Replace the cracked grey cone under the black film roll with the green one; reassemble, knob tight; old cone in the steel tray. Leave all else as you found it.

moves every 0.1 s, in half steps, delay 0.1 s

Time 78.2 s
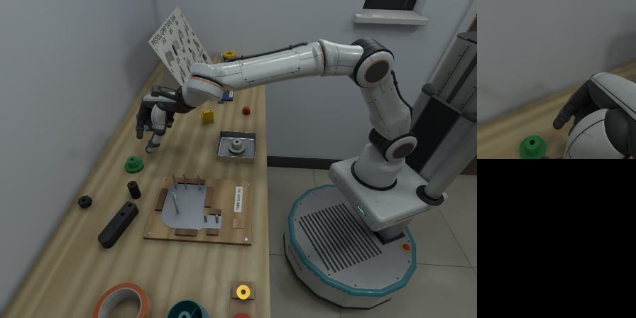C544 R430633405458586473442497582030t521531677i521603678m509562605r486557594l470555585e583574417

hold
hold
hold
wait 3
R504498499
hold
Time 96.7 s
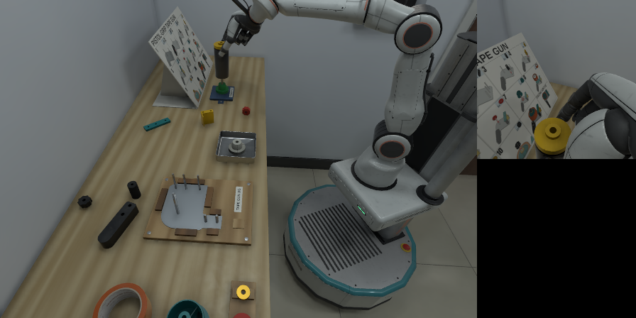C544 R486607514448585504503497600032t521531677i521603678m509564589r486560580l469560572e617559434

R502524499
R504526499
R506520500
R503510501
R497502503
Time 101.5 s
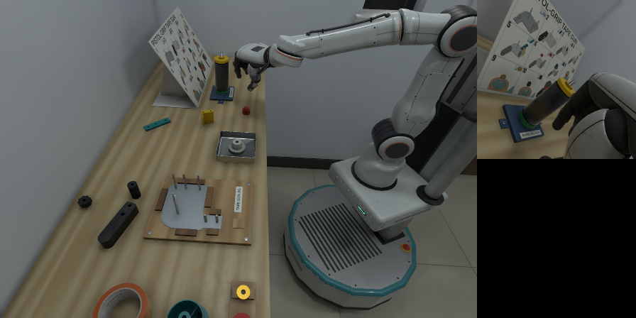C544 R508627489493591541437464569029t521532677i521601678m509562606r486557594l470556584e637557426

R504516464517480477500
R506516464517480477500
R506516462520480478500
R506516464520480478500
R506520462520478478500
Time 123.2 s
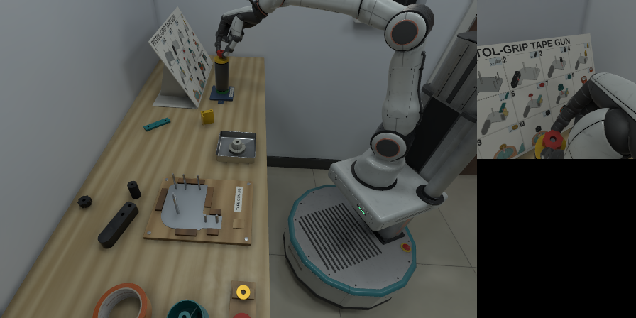C544 R485609514460588475442497582010t522545676i521591678m509562601r486557590l470556581e615560441

Rm500500496r500501496l501501497
R504496501m500500496r500501496l500501497
hold
Rm500500496r500501496l500501497
Rm500500496l500501497
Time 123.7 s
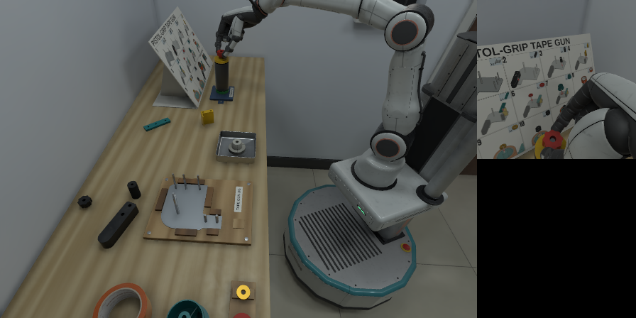C544 R486609514460588475442497582010t522545676i521591678m509563595r486558584l470558576e615560441

hold
R504496499500510500500m500501497r499502498
R505496496500524500500
R505496496500532500500
R505498496500536500500
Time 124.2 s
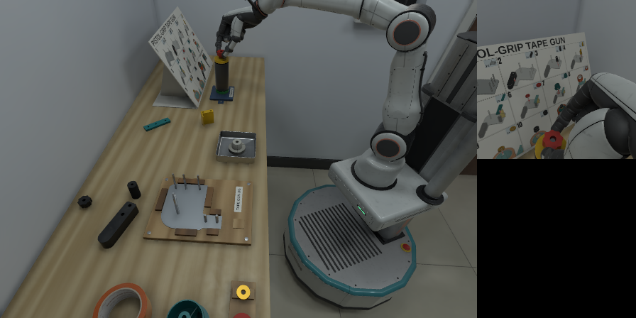C544 R486609514458588478449497586011t521545676i521591678m510564589r486560580l469559573e617560439

R507496495500536500500
R505496496500536500500
R505498496499536498500
R505496496501536497500
R505498496501536497500
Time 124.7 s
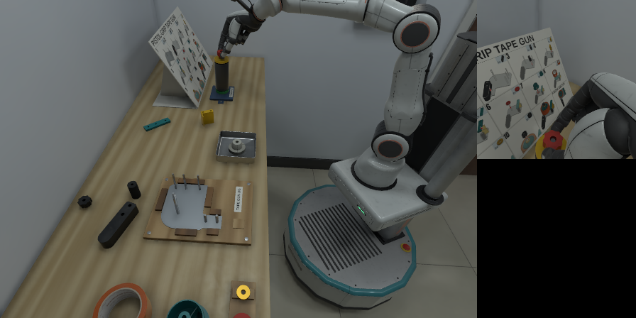C544 R485609514453588493480498598011t520545676i521591678m510564589r486560580l469559573e617559436

R505498496500536500500
R505498496500538500500
R505498496499538498500
R505496496499538498500
R505496496501538497500
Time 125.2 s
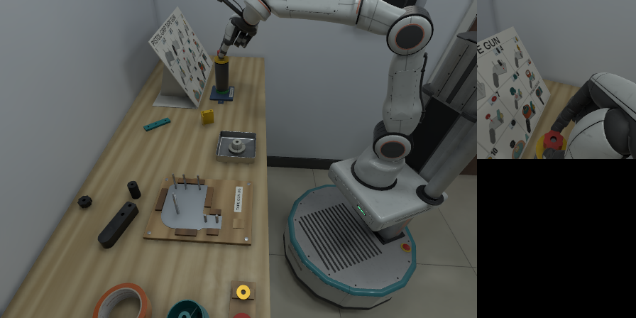C544 R485609513453588509514498599011t518545676i522591678m510564589r486560580l469559573e612560435

R508498497501532497500t509529490r500501499
R508498497499522498500
R508498497500516500500
R506496498500516500500
R506498498499516498500
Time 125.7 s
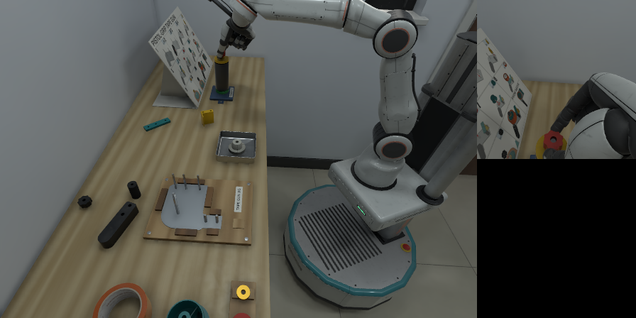C544 R485609513457588519536497593011t517545676i522591678m510564589r486561580l469559573e604563436

R508498497499514498500t511529490
R508498499499514498500
R508498499501516497500
R506498498501516497500
R504498499500500500500t512529490
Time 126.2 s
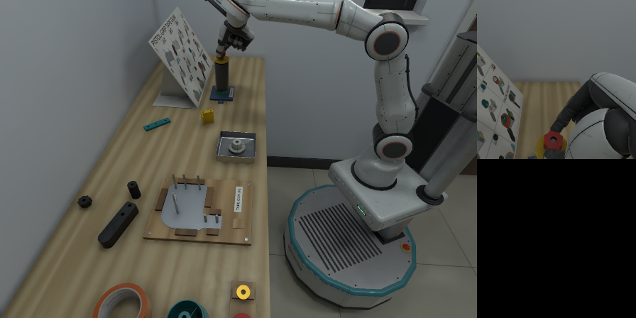C544 R485609513460588524547497588011t517545676i522591678m510564589r486561580l469559573e599565437

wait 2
Rt513529490
hold
Rt513528491i504473490
R504498499500500500500t506514496i501487496
R504498501500494500500t499500500i499500500
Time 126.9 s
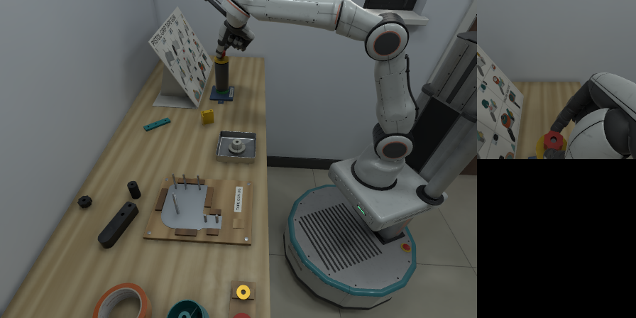C544 R485609513459588524546497589011t517545676i522591678m510564589r486561580l469559573e599565437

R504498501500492500500t500499500i500501500
Rt501499500i501501500
Rt501499500i501502500
Rt500497500i500503500
R503494497t502489500i499509500m500499507r500497504l500500503
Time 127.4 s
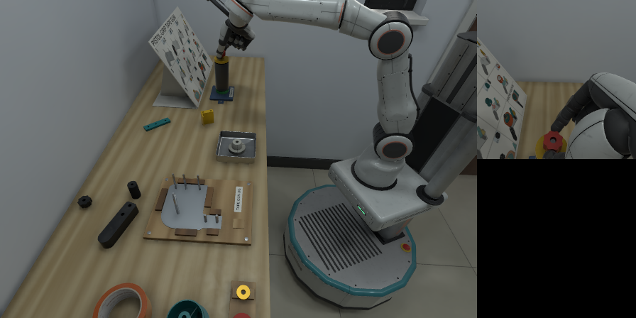C544 R485609513458588522542498591015t517542676i522593678m510564589r486561580l469559573e601564436

R507486495500502500500t504483500i499513500m500497510r500497509l500499505
R516470492500504500500t504487501i500510500m499498511r500497509l501496506
R525454487500504500500i500505500m499500508r500499503l501497507
R540442486500498500500m500501506r500500503l500500504
R557438488500490500500m500501504r500500503l500501504
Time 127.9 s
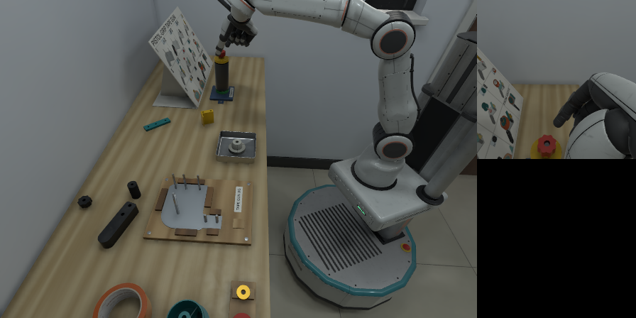C544 R488603512458588523544498590037t521526677i522607678m509561601r486557588l469556580e603563436

R570440494501482502500r500501504l501500502
R578444498501474502500r500500503
R574450499501472502500r500500502l501499501
R565456498501476502500
R546470498502482499500r500500501
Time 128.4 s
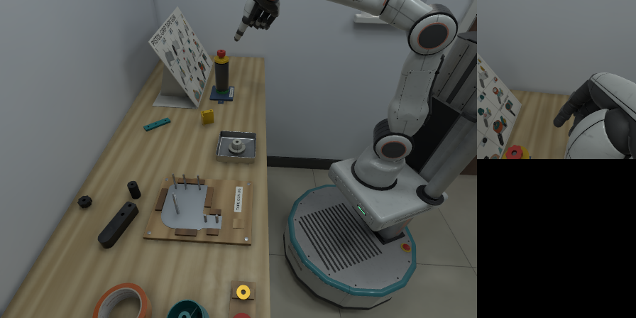C544 R505587510453587515526497596038t521525677i522607678m509562605r486557593l470556584e625557430

R530480500502490499500
R515490501500496500500
hold
hold
hold
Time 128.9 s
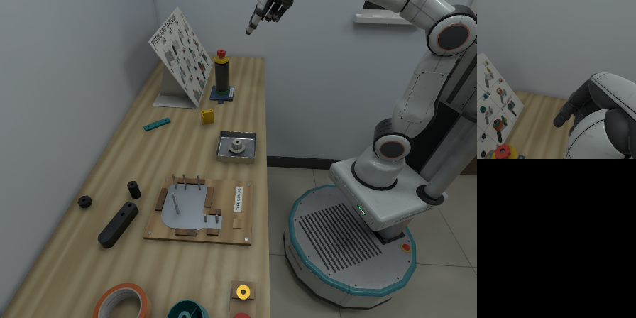C544 R513582510452587511517497598038t521525677i522607678m509562605r486557594l470555584e633557427

hold
hold
R499500498
hold
R500500500
hold
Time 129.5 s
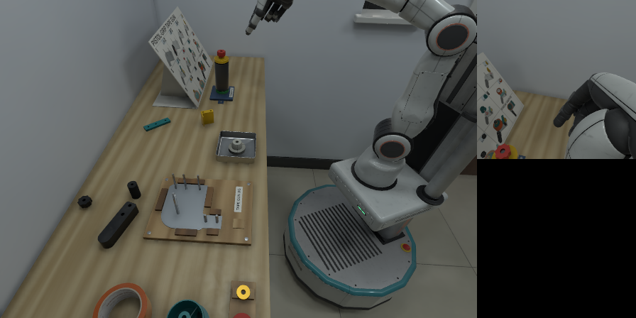C544 R512583510452587511517497598038t521525677i522607678m509562605r486557594l470555584e633557427

hold
hold
hold
hold
hold
